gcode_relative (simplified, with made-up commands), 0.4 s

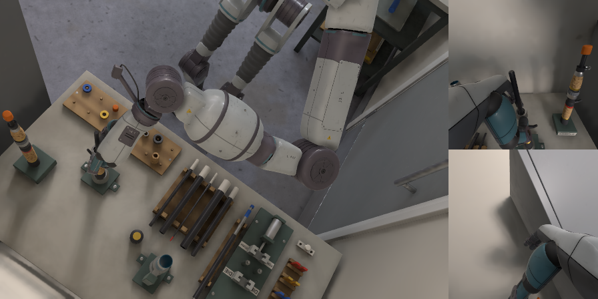R 586 -191 1483, 54 72 -43, 84 -48 25, 119, tips 21 -14 152, 30 130 154, 6 130 155. L 718 32 972, 20 -35 -91, -90 -43 -3, 11, tips 25 -35 133, 26 -79 135, 9 -56 79. Camera 930 294 1957, -41 -4 -91, -62 74 25

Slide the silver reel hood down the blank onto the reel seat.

T2 G91 G1 X-0.4 Y-0.1 Z-5.0 A0.0 B0.0 C0.0 S0.0
